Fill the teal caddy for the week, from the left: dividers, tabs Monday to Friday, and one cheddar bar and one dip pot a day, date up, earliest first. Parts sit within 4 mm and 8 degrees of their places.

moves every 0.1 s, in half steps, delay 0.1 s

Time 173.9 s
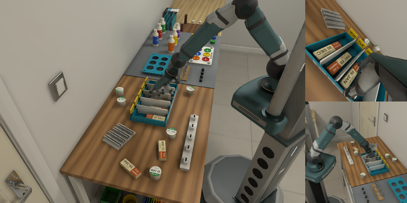C540 R514699492523597496404524516067t516503624i521542564m504627621e593577483

R497416452501490506500
R494440420502484512500
R491468396499480516500
R491486385500476518500
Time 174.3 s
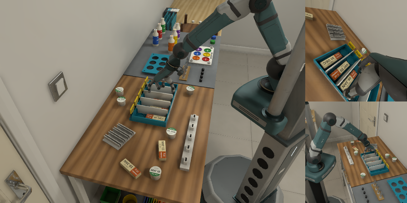C540 R513685481517599499402517507067t516503624i521542564m504627621e601572477

R491492380499476519500
R493492379499476519500
R493492379496476518500
R495494378496476518500
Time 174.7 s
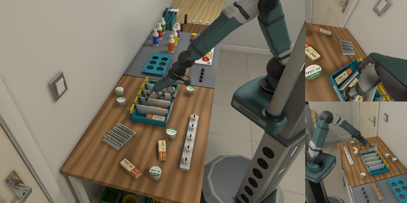C540 R511683458504600500401504490067t516503624i521542564m504627621e603571470

R495494378496476518500
R498494379496476518500
R498494379494476519500
R498494379494476519500
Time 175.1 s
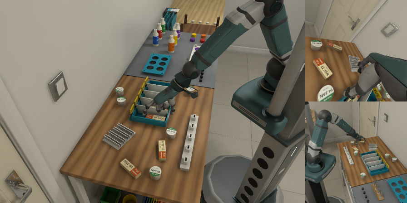C540 R509682434492600498404492473067t516503624i521542564m504627621e602572462

R498494381494478519500
R498502384494478519500
R500512392494480519500
R501538416496484514500
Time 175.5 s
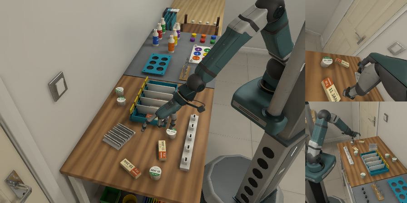C540 R508681410479598492412478459067t516503624i521542564m504627621e600575454

R501562445497490508500
R502574474
R503574492
R502560499498500501500
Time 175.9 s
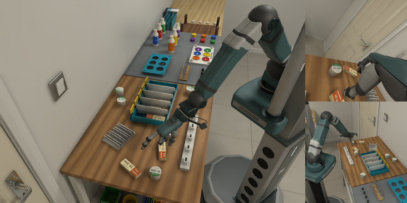C540 R508694400475596489416473454067t516503624i521542564m504627621e592583448

R502546499
R500524500
hold
hold
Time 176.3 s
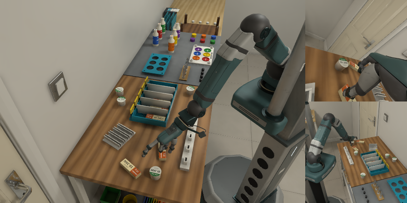C540 R508702400475596489416472454067t516503624i521542564m504627621e589587446

hold
hold
R500510500
R500520500
R500530500
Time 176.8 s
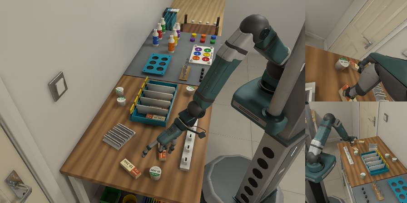C540 R508704400475596489416473454067t516503624i521542564m504627621e588588446

R499534498
R500534500
R497526499
R484514499
